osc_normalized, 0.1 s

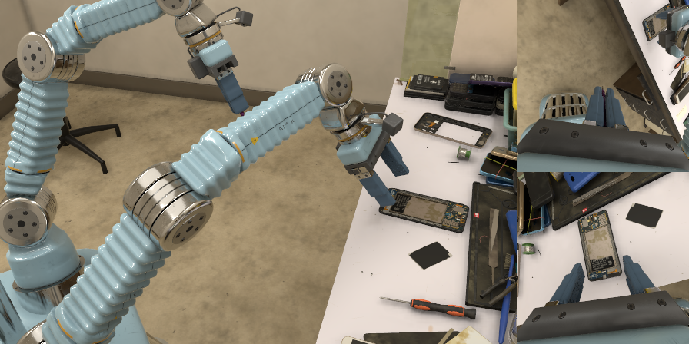R 678 -237 54, 42 -37 -83, -81 -57 -16, 66. L 494 -3 156, 23 -37 -90, -8 -93 36, 7. Camera 167 -832 695, 31 72 -62, 90 -44 -6

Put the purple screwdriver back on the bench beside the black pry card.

[-0.127, 0.061, 0.042, 0.196, -0.101, -0.095, 0.30, -0.002, -0.102, 0.038, -0.124, -0.050, 0.032, 1.00]
